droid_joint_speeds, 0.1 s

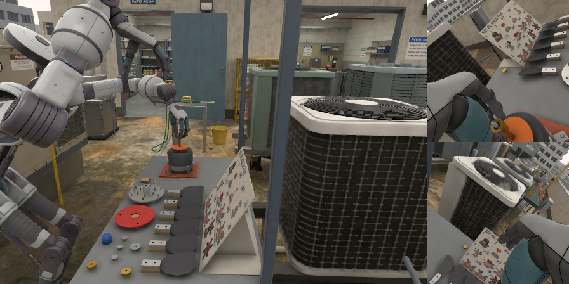R joints 130 53 -46 112 81 -115 50, 619 -274 564, 0 0 -100, 100 0 0, 119, tips 21 -14 152, 30 130 154, 6 130 155. L joints 128 56 -94 112 86 -53 11, 724 142 211, 2 0 -100, -68 73 -1, 18, tips 22 -38 153, 33 -76 154, 9 -76 155. Torso joints 378. Base. Camera 753 -1294 637, 10 94 -31, 99 -10 2

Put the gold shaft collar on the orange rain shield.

[0.00, 0.01, 0.00, 0.00, 0.00, 0.00, 0.00, 0.00, 0.000, 0.000, 0.000, 0.000, 0.000, 0.000, 0.000, 0.000, 0.000, -0.18, 0.01, -0.04, 0.03, -0.20, 0.13, 0.05, 0.97, 0.000, 0.000, 0.000, 0.000, 0.000, 0.000, 0.000, 0.000, 0.000, 0.000, 0.000, 0.000, 0.00]
